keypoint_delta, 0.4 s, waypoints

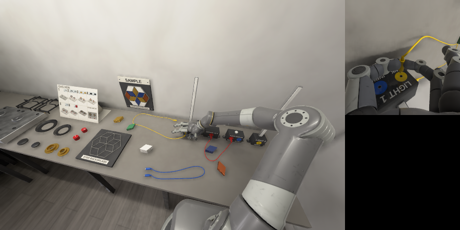R 94 716 570, -54 82 19, -80 -57 18, 3, tips 0 -15 157, 30 96 176, 0 11 159, -30 96 175. Base. Camera 752, 0 66 75, 100 0 0

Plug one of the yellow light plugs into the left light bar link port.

R502499515496498500503504498t500523485i500500500m500465472r500501500 B500500500
